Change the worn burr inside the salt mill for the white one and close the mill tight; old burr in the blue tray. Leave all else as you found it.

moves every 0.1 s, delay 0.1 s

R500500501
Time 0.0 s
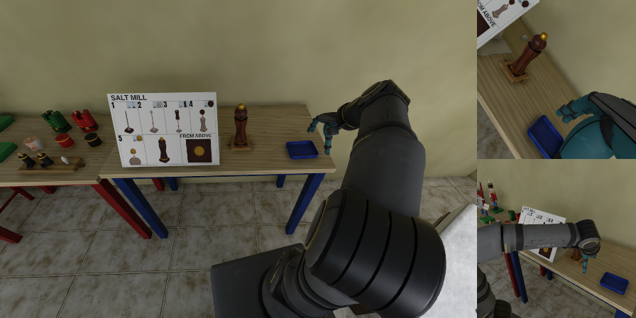C548 R562598357500600500476500597081t513490603i518589604m503590605e532547265

B504501500
B514502500
B528505500
B542507500
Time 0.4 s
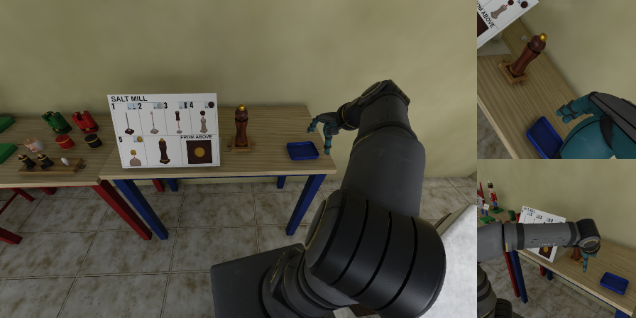C548 R561597360500600500476500597081t513490603i518589604m503590605e531547269

B553509501
B561510501
B566511501
B567511500
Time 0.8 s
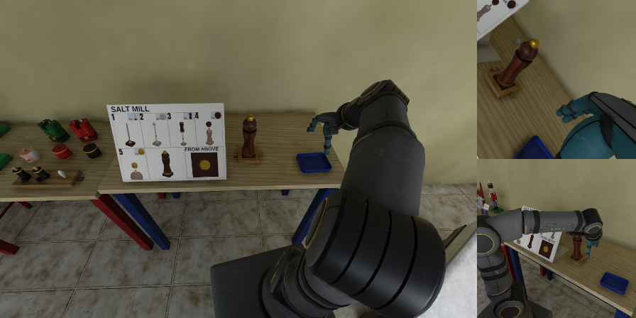C548 R564597358500600500477500597081t513490603i518589604m503590605e534547263

B563511500
B556509500
B546508501
B533505501
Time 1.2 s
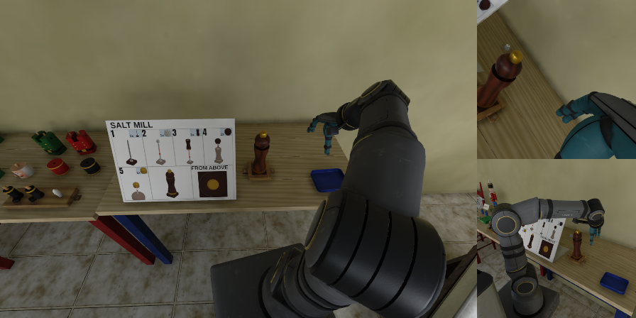C548 R559596360500600500477500597081t513490603i518589604m503590605e529546265

B518503500
hold
hold
hold
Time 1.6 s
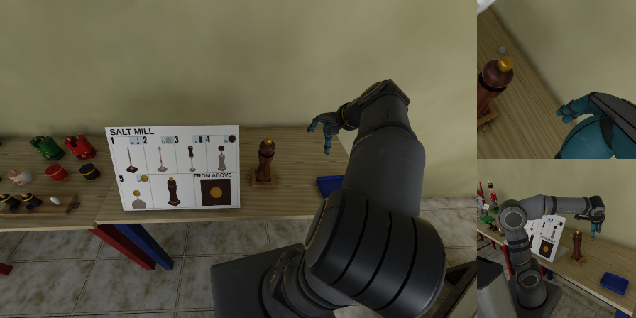C548 R561596359500600500475500597081t513490603i518589604m503590605e532546266

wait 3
Ri501500500
Rm501500500
Ri502500500m502500500
hold
hold
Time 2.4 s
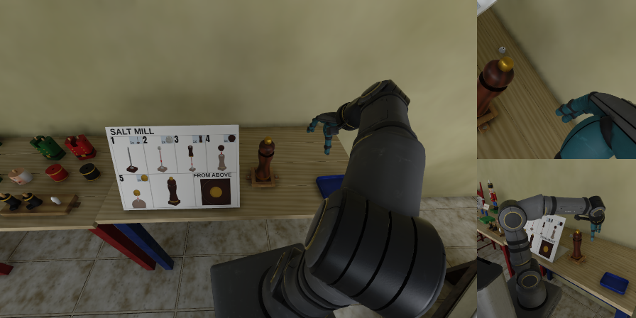C548 R561597358500600500477500597081t513490603i520589604m505590605e531547266

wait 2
R500500501t500501500i500499500m500499500
R499500503500503500500
R497499505500506500500t500502501i500497501m500497500
R494498509500512500500t500503501m500496500
R491498513500517500500t500506501i500495501m500498500
R488498516500522500500i500495500m500495500
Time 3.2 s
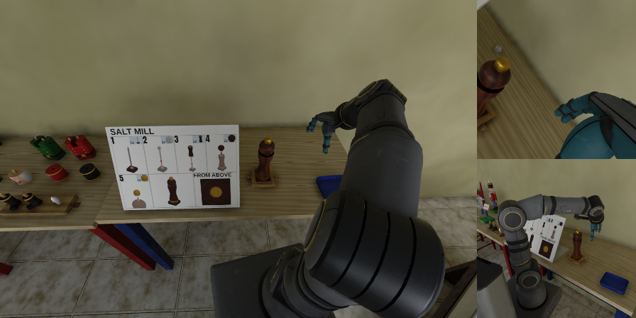C548 R560597359500600500482500598081t513492604i520586605m505587605e530547266

R487498518500524500500t500507501i500498500m500497500
R486497519500526500500t500522501i500491501m500488500
R486496520500526500500t500503500i500496500m500496500
R486497519500526500500t500499499m500495500
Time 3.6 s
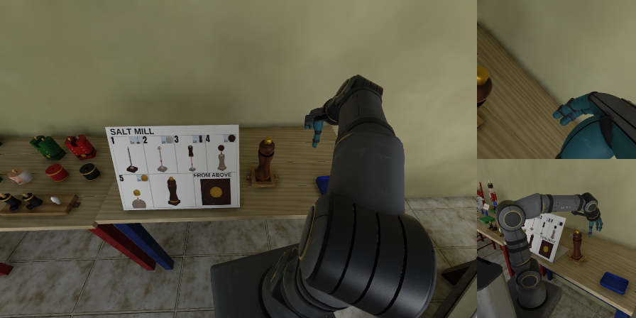C548 R557596364500600500506500600065t513503606i520580606m505581605e529547266

R486497519501526500500t500496499i500499499m500495500
R485497517501526500500t500501499i500497500m500495500
R484497515501527500500t500503500i500496500m500495500
R483497513501527500500t500504500i500495500m500496500
